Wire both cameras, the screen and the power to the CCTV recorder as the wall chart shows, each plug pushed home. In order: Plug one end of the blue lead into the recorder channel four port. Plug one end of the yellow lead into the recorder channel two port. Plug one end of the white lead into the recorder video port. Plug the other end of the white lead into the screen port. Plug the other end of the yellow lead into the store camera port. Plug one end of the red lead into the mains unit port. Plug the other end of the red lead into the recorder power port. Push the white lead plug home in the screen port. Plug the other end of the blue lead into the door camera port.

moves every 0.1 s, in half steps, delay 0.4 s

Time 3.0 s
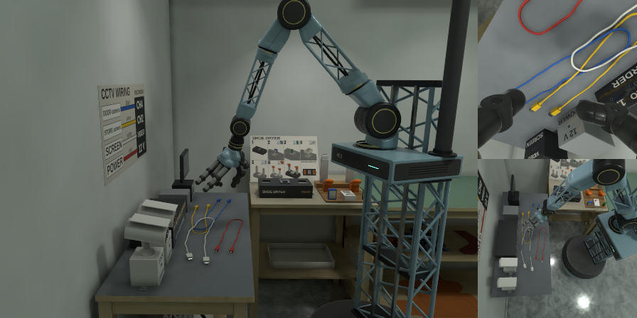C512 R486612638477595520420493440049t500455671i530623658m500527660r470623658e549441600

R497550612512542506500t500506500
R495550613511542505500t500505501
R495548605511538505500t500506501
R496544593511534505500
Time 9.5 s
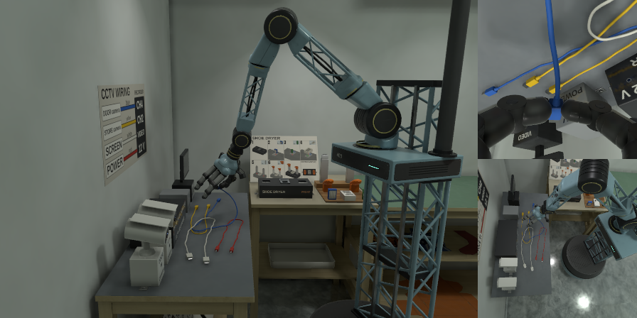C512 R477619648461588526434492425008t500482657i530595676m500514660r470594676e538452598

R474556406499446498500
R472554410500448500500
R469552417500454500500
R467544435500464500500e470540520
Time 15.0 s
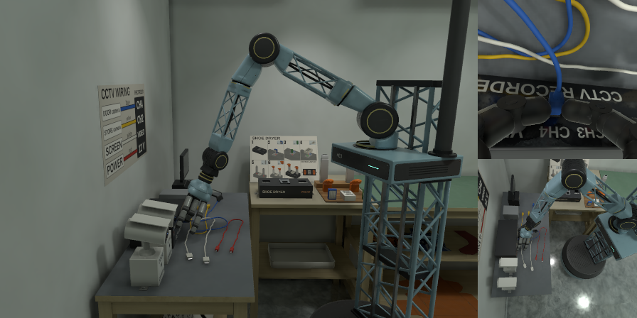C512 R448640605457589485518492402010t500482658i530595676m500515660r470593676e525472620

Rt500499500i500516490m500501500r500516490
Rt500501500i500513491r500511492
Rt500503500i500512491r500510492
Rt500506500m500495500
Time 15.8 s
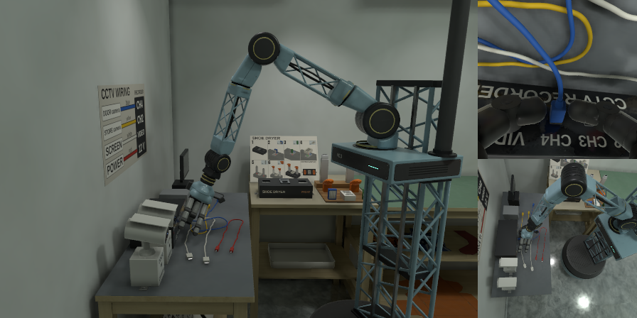C512 R449641605455589489515496401020t500477657i530620661m500521660r470619661e524472609

Rt500505496i500497502m500487493r500497503
Rt500510493i500493506m500478487r500494505
Rt500512492i500493506m500477486r500492506
Rt500513493i500492506m500478487r500492506
Ri500492506r500492506
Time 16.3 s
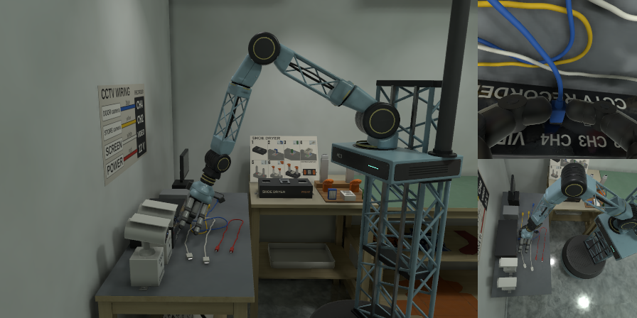C512 R449641605455589489515496401013t500482658i530624657m500518660r470624657e524472608

Ri500492506r500492505
Ri500492505r500492505
Ri500492505r500492505
R502498499500504500500i500493504r500493504
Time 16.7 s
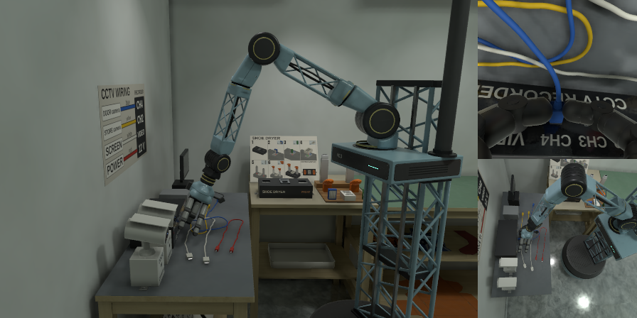C512 R449641605455589489515496401009t500483656i530617663m500515659r470617663e524472608

R501498497500508500500i500493504r500493504
R501500494499514498500i500494503r500493504
R501500494499516498500
R498498497500512500500i500496502r500494503
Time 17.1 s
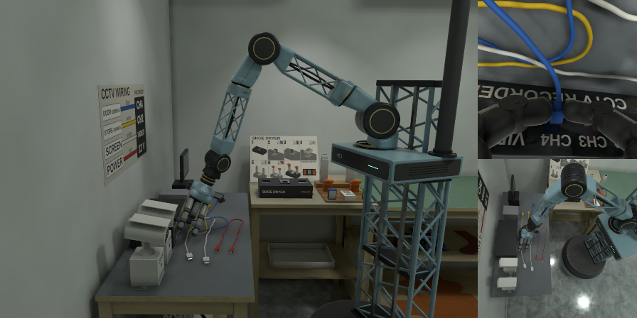C512 R449641605455589490515496401009t500483656i530607670m500515659r470607669e524472608

R493498497500508500500i500496502
R490498500500504500500
R486498500500500500500
R483498500500496500500
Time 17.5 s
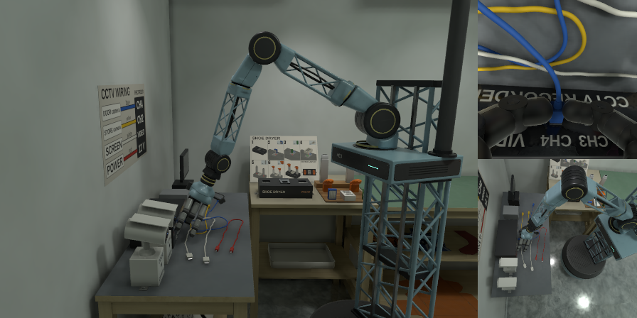C512 R449641605455589493507495400009t500483657i530600674m500515659r470602672e524471603

R482500498500494500500
R481500496500492500500
R479498495498492501500
R478498493498494501500i500499500m500478487r500495503
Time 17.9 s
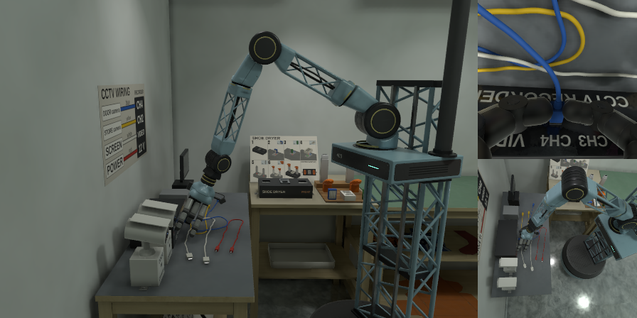C512 R450641605455589493507495400009t500483657i530596676m500515659r470602672e524471603

R475500493500494500500
hold
hold
R487500495t500510494m500483491
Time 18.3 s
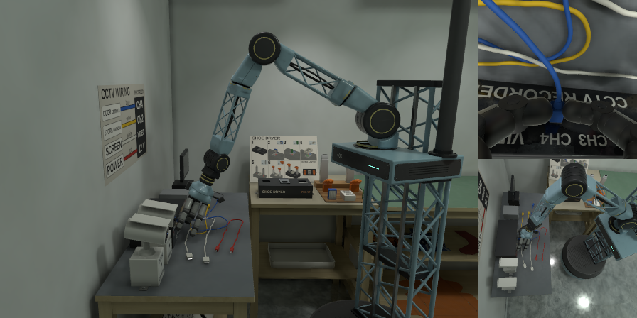C512 R448641605456589490514496401009t500483656i530596676m500515659r470598674e524472609

R492500496t500504498m500494497r500499500
R499500498t500499500m500499500r500501500
R504500499m500501500r500501500
R508500502502500499500t500499500
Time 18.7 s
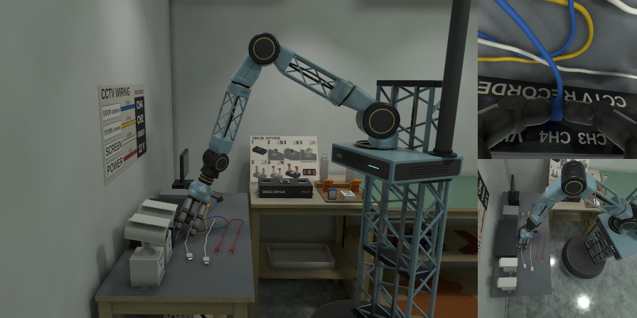C512 R448641605456589488517495402009t500483657i530595676m500515658r470597675e524472612

R510500500t500499500m500501500
Rt500497499m500502499r500499500
R504500499t500496499m500503499
hold
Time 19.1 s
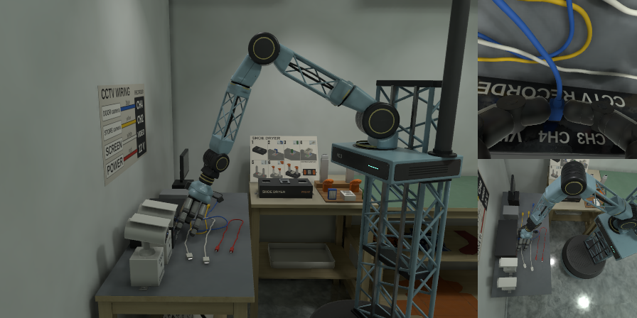C512 R448641605456589488517495402011t500481657i530595676m500516659r470597675e524472611

Rt500498501i500511494m500502501r500511494
Rt500500501i500519489m500500501r500519489
Ri500520488r500520488
R501500502499502503500i500519487m500500501r500516489
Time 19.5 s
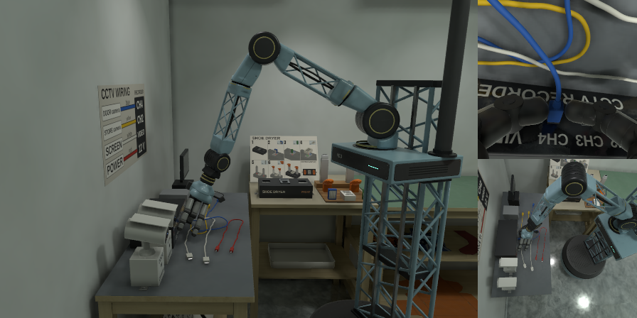C512 R449641605456589489517496402016t500479657i530595676m500518658r470597675e524471610

R502500503r500510492
R503500501499502503500i500508493r500506494
R501500502i500504496r500504496
Ri500503498
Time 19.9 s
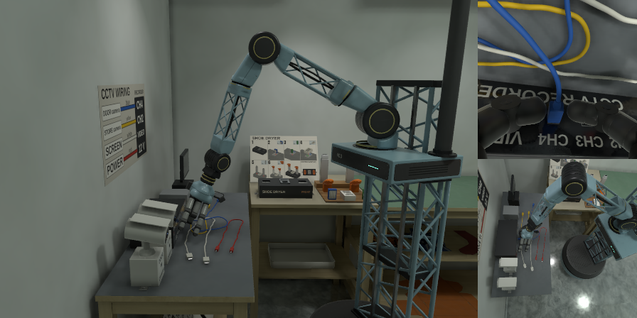C512 R450641605457589489517496401019t500477657i530611667m500519659r470613666e524471610

hold
Rt500502500m500499500
Rt500505500m500495500
hold
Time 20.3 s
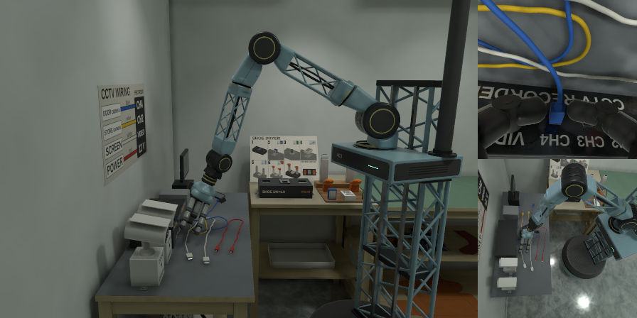C512 R450641605455589489516496401019t500477657i530622659m500520660r470622659e524471607

Rm500495500
Rt500503500m500501500
Rt500499500m500499499
Rt500504497i500499501m500490495r500497503
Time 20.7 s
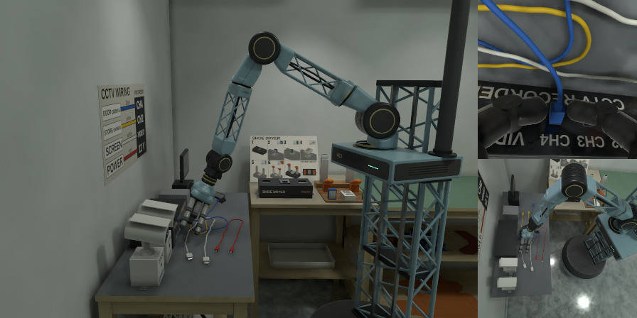C512 R450641605455589489516496401018t500478657i530624657m500519660r470624657e524471607

Rt500509494i500495504m500481489r500494505
Rt500513492i500491507m500477486r500493506
Ri500491507r500492506
Rt500514493i500492506m500478487r500492506
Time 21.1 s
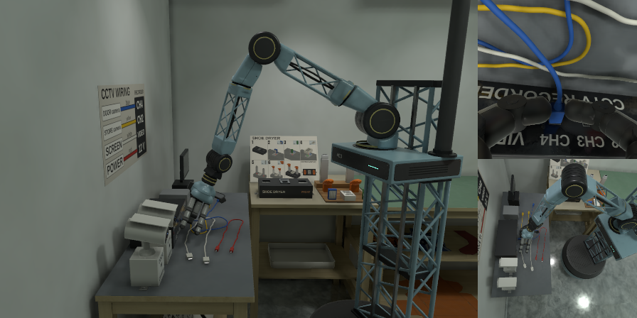C512 R450641605455589489516496401012t500482658i530624658m500517660r470624657e524471607

Rt500511495i500492505m500482491r500492506
Rt500507497i500492505m500487494r500492505
R500500500500502500500t500505497i500492505m500490495r500492505
R499500498500504500500t500507496i500492505m500487493r500492505
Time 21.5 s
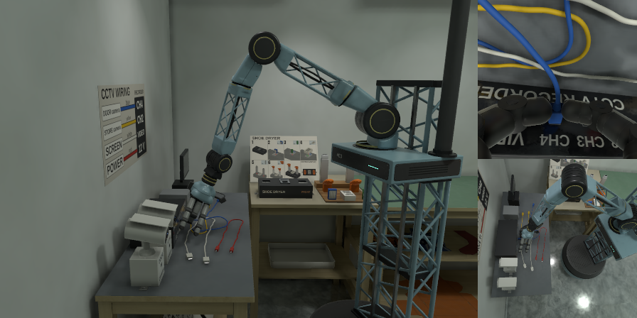C512 R450641605455589489515496401008t500483657i530615665m500514659r470616664e524471607

R499500498500508500500t500508495i500492505m500485492r500492505
R499500496499512498500t500509495i500493504m500484491r500492505
R498502494497514499500t500511494m500481489r500494503
R497502495498510501500t500512493m500479488
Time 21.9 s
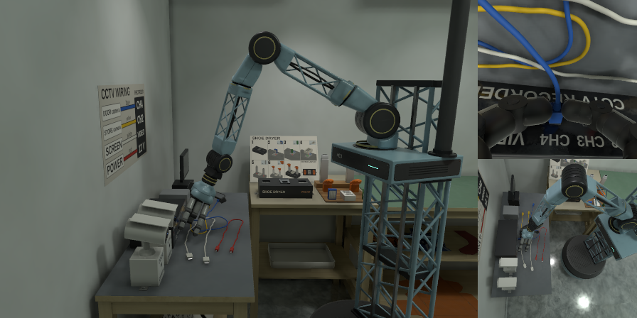C512 R450641605455588490514496401008t500483657i530606671m500514660r470607670e524471607

R496500498500506500500t500513492m500478486
R493500497i500499500r500497501
R490500500500500500500r500496502
R487500499500498500500i500499500
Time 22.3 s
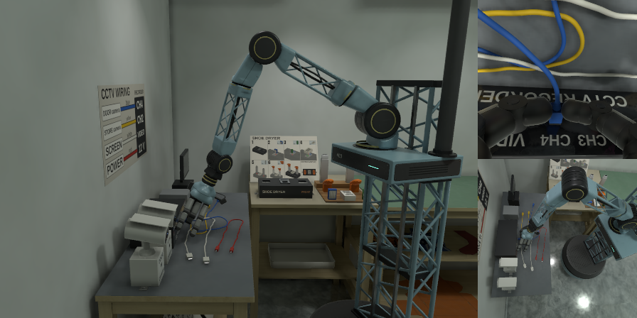C512 R450641605454589492507495400008t500483657i530599675m500514660r470599675e524471603

R483500500500498500500i500497501r500496502
R480500499500496500500
R478500496500496500500
R478500496500496500500
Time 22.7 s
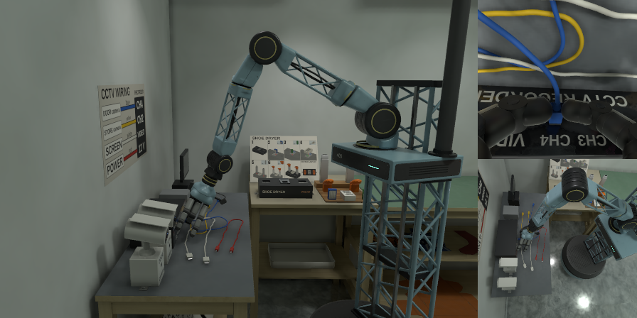C512 R450641605454588492507495400008t500483657i530597675m500514659r470599674e524471601

R479500495
R481500494498500501500
hold
hold
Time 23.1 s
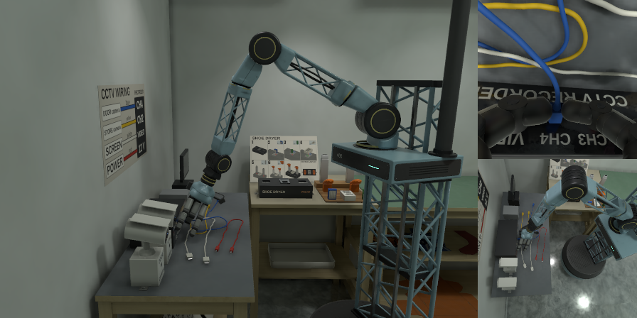C512 R449641605454588491511495401008t500483657i530595676m500514659r470599675e524472605

R482500495t500510495m500482490
R485500496t500504498m500493497r500499500
R491500497t500499500m500499500r500501500
R497500499m500501500r500501500
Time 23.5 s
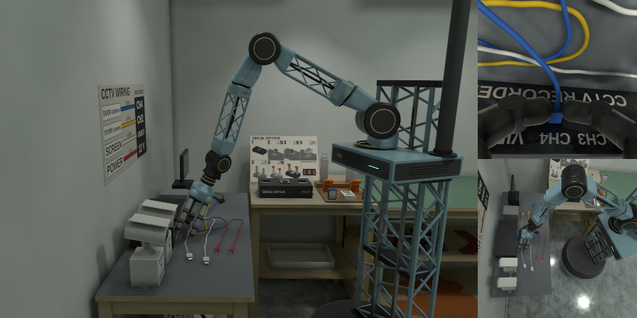C512 R449641605454588490512495401008t500483657i530595676m500514659r470598675e523472606

R506498501t500499500r500501500
R514496503t500499500m500501500
R526486506501502497500t500497500m500503500r500499500
R534478518501502494500t500501501i500530481m500499500r500526482
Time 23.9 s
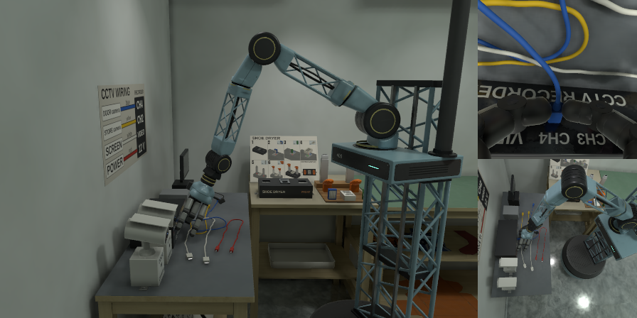C512 R449641605454588490512495401009t500482657i530595676m500514659r470598675e524472606

R534480552499504491500t500500501m500499500e519474560
R528492590496506488500t500504499i500522485m500493497r500520486e517486595
R523502618498506489500t500501500i500509493m500499500r500508493e517498605
R521506626500504493500t500504501m500498501e515506596
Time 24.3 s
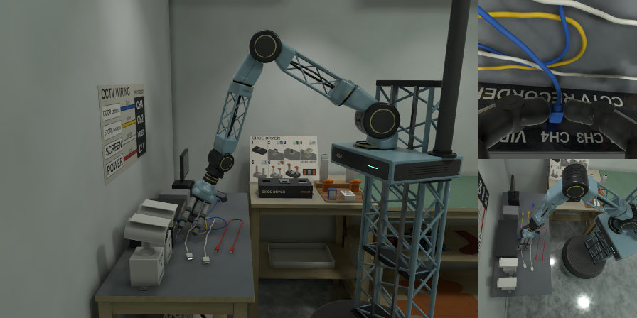C512 R452639606454588490511495401014t500480657i530595676m500517660r470598675e525470605

R524508629499502496500t500505498i500499500m500494497r500499501e509508574
R525508631499502496500t500500501i500501499m500500501r500501499e510510571
R524510629499502496500t500499500m500500501e513514576
R523508632499502496500t500504498i500499502m500494498r500498502e513516569
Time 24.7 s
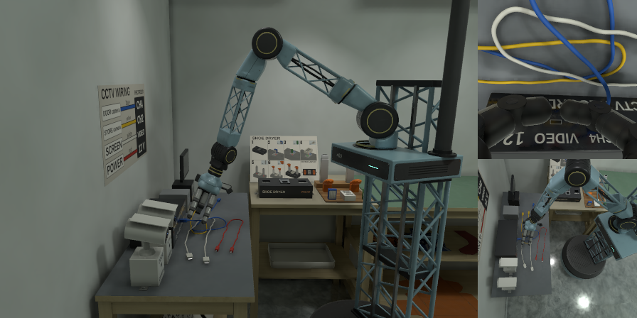C512 R458638625460591491507493400008t500482657i530623659m500513659r470623658e528466620

R522508631499502496500t500501501i500501499m500501501r500501499
R523508628499502496500
R521508626498504494500
R520512620499506491500
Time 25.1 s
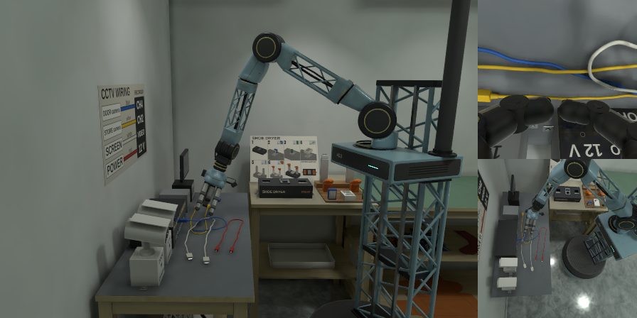C512 R463639652463592491506493400005t500484657i530624657m500512660r470624657e531468636

R510526592499506491500
R499538559499506491500
R493542529
R496538508
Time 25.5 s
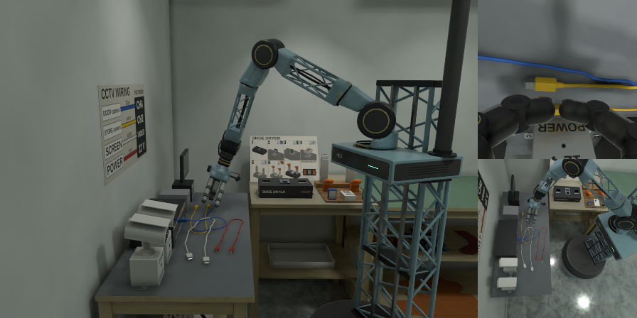C512 R468641676466593490504491400003t500485658i530624657m500512660r470624657e531473644

R511526498e502512520
R527514496
R547506494
R562502491
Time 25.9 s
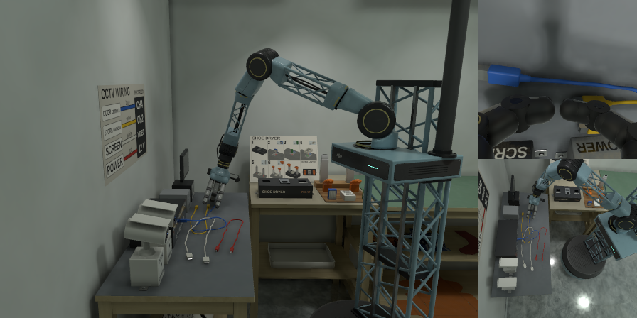C512 R468649690471595490500490401004t500485658i530624657m500512660r470624657e526484646

R570502488
R571502490
R566500491
R558498492e533480533
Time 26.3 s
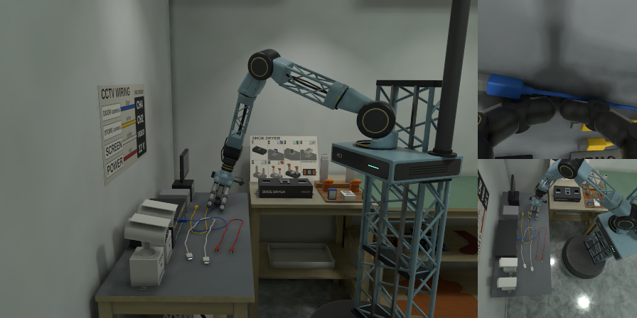C512 R475651689471595491500490400004t500486658i530624657m500512660r470624657e528484650

R533490494
R505480497
R479474488
R463474475
